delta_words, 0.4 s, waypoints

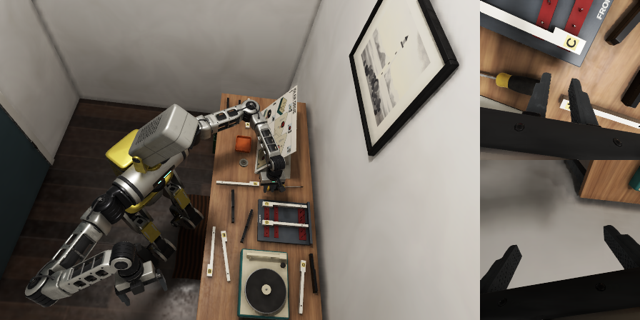R -180 1089 132, 23 91 -36, 93 -9 37, 110. L 287 1305 627, 2 99 -12, -99 0 -12, 25. Base. Camera 1404, 10 85 51, 99 -11 0

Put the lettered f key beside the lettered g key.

R right 0 L left 52 away 20 tipnear 3 cw 35 B500500500
